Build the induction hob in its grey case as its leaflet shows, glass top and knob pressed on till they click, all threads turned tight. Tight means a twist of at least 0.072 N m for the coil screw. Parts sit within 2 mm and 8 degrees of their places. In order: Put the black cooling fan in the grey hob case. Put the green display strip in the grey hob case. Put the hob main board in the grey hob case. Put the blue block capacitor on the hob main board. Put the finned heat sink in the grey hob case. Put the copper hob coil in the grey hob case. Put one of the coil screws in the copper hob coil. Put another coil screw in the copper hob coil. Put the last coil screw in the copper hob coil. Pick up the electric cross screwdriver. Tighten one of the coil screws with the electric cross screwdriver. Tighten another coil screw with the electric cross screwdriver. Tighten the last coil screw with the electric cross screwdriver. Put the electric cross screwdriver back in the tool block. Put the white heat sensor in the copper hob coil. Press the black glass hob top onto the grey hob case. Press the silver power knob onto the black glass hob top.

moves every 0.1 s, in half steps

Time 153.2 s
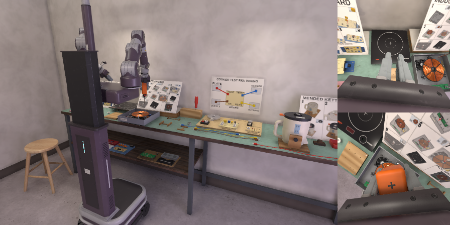C517 R440583687489593534594499533046e442477622 L364565710545570555578499437016e345470636

hold
B497502500
B487508500
B474517500
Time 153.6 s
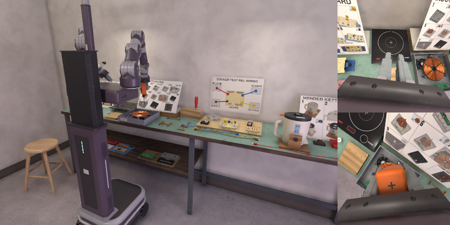C517 R438583686488593534594500533046e440476620 L362566708545571555578499437016e343470634

B462525500
B455529500
B453530499
B457528499
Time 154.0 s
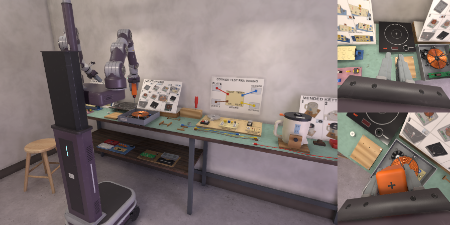C517 R417582673489593535594499533046e422476610 L341565696546570555578499437016e325470623

B465523500
B477515500
B490507500
hold
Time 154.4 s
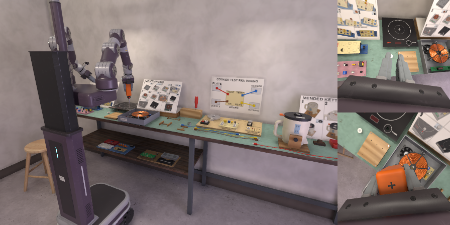C517 R409582669489593535594499533046e412477604 L333565691546570555578499437016e315470618

hold
hold
hold
hold
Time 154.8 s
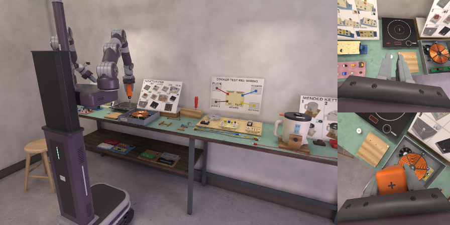C517 R410583670489593534594499533046e412477604 L334565692545570555578499437016e315470618

hold
hold
hold
hold
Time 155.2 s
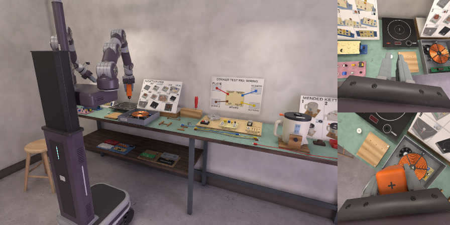C517 R410583670489593534594499533046e412477604 L334565692545570555578499437016e314470618

R500498496
R499512494
R499526494
R501534493
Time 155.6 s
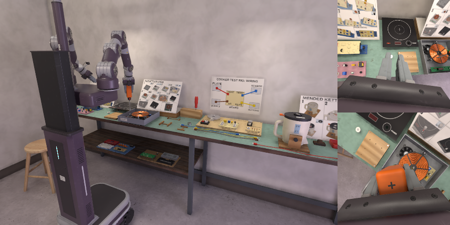C517 R410587669489593534594499533046e412478605 L334565692545570555578499437016e314470618

R501530493
R501516493
hold
hold
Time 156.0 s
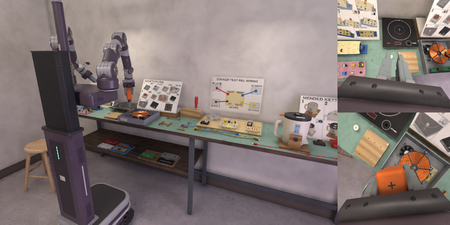C517 R410590669489593534594499533046e412481607 L334565692545570555578499437016e314470618

hold
hold
R496506502
R492516506501498502500
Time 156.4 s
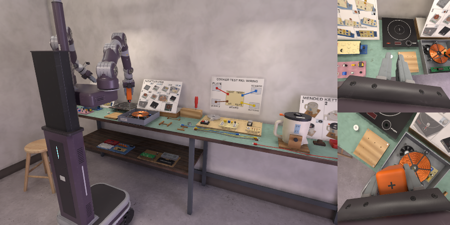C517 R409592669489593534594499533046e412481607 L334565692545570555578499437016e314470618

R494520505
R498516501
R499508498
hold
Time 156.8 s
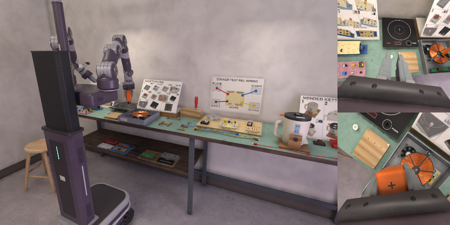C517 R408595670488593534594500534046e412485610 L334565692545570555578499437016e314470618

hold
hold
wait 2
R501500497
R501506497
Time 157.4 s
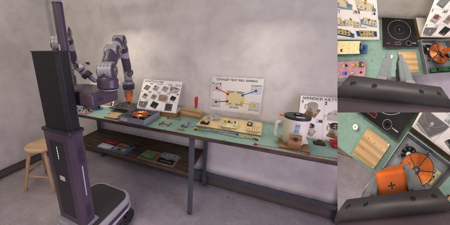C517 R408596670488593534594500534046e411485610 L334565692545570555578499437016e314470618

R500510496
R501512497
R501514497
hold
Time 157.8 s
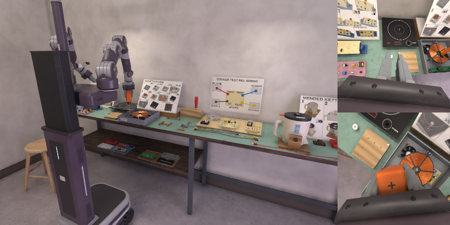C517 R408596670488593535594500534046e412486610 L334565691545570555578499437016e314470618

hold
hold
hold
hold
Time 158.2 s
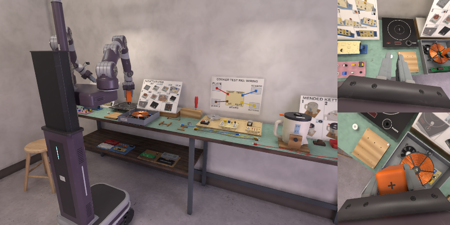C517 R408596670488593535594500534046e412486610 L334565692545570555578499437016e315470618

hold
hold
hold
hold
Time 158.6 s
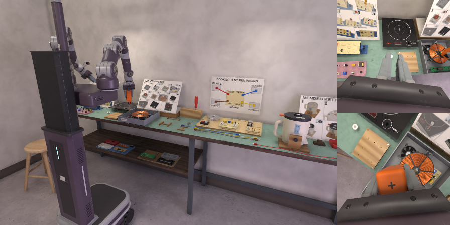C517 R408596670488593535594500534046e412486610 L334565692545570555578499437016e315470618

hold
hold
R499512498
hold
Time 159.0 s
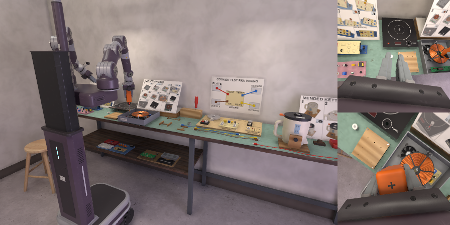C517 R408596670488593535594500534046e412486610 L334565692545570555578499437016e315470618

hold
R501512497
hold
R501512497
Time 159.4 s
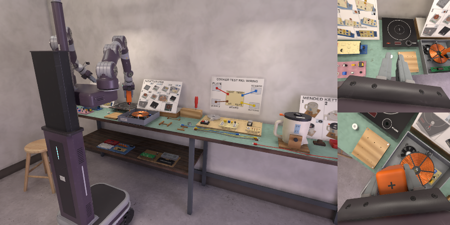C517 R408597670488593535594500534046e412486610 L334565692545570555578499437016e315470618

hold
R499514498
hold
hold
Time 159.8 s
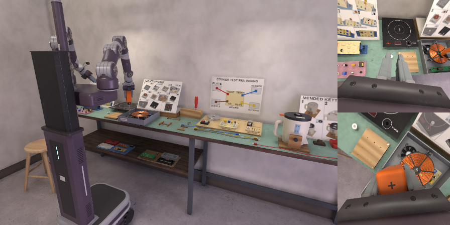C517 R408597670488593535594499534046e412486610 L334565692545570555578499437016e315470618

hold
hold
hold
R501512497
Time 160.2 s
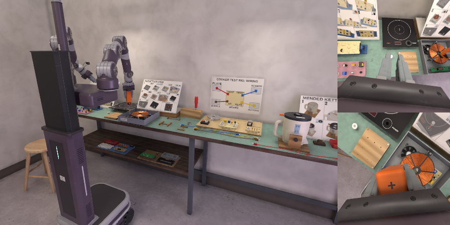C517 R408597670488593535594500534046e412486610 L334565692545570555578499437016e315470618

hold
hold
R501514497
hold
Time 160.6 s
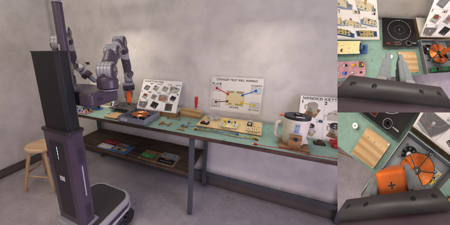C517 R408597670487593535594500535046e412487610 L334565692545570555578499437016e315470618

hold
hold
hold
hold
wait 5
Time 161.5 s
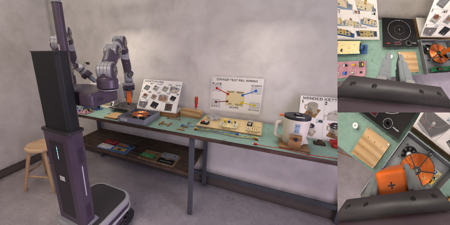C517 R408597670487593535594500535046e412487610 L334565692545570555578499437016e315470618

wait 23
R501516497
hold
R501514497
hold
hold
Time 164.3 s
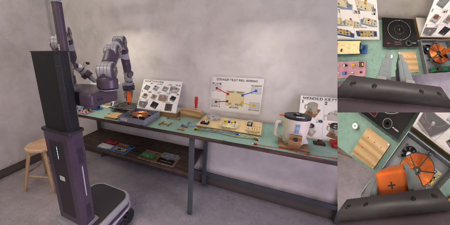C517 R408597670487593535594500535046e412487610 L334565692545570555578499437016e315470618

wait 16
R501516497
hold
R501514497
hold
hold
hold
hold
hold
hold
hold
hold
hold
hold
hold
R501514497498494501500
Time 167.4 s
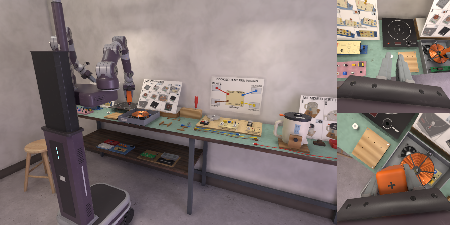C517 R408597670487593535594500534046e412487610 L334565692545570555578499437016e315470618

R499512498498486501500
R498496496
R504478498
R521458510500502500500
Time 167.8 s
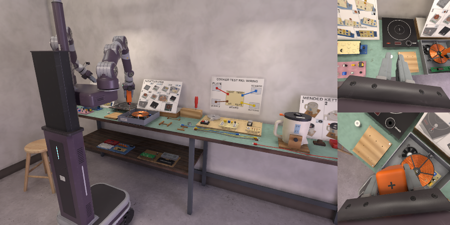C517 R408596670485593533592500540046e412486610 L334566692545570555578499437016e315470618

R541450522500508500500
R562466538500514500500
R579490549500518500500
R588502556502518499500
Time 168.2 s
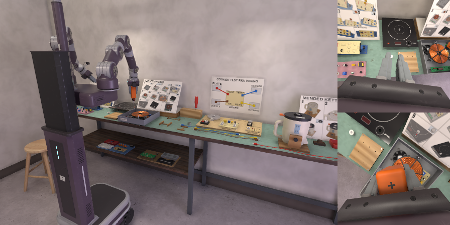C517 R420590678488593534595501532046e418486610 L334565692545570555578499437016e315470618

R588504556501518497500
R582502550501518497500
R573500546502518499500
R556498534502514499500
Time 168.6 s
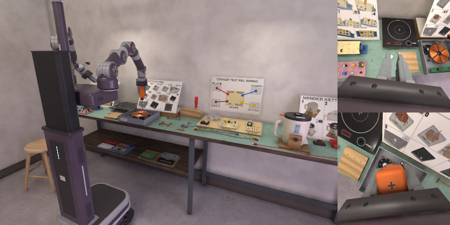C517 R437591689493594534598501520046e426497614 L334565692545570555578499437016e315470618

R539498523502510499500
R520496512
hold
hold
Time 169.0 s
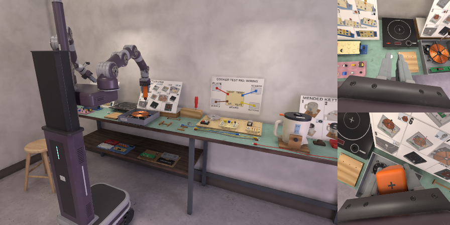C517 R442591693495594535599500516046e428501615 L334565692545570555578499437016e314470618

hold
hold
R499502498502504499500
R499506498503510501500
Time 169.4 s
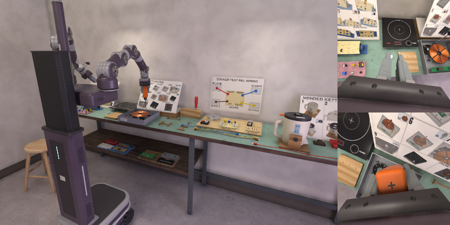C517 R442592693495593535599500514046e428501616 L334565692545570555578499437016e314470618

R499512498503510501500
R499514498502506499500
R501510497
R501502497500502500500
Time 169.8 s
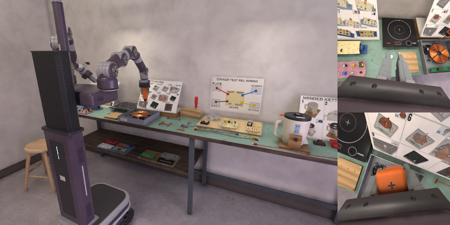C517 R442595693497593537600499509046e427502616 L334565692545570555578499437016e314470618

hold
hold
R500494496
hold
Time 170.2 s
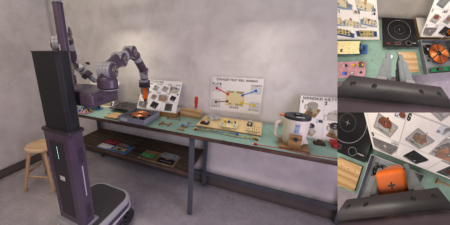C517 R442595693497593536600500509046e427502616 L334565692545570555578499437016e314470618

hold
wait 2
R503496496499500498500
hold
hold
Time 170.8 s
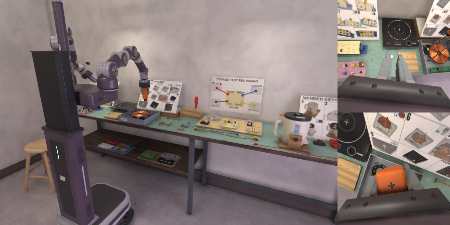C517 R442595693498593536600499509046e427502616 L334565692545570555578499437016e314470618

hold
R500498496
R500504496
R501508497
R501512497
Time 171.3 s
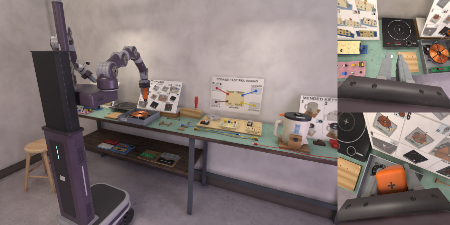C517 R442595693498593536600499509046e427503616 L334565692545570555578499437016e314470618

R501516497
R501518497
R502518499500500500500
hold
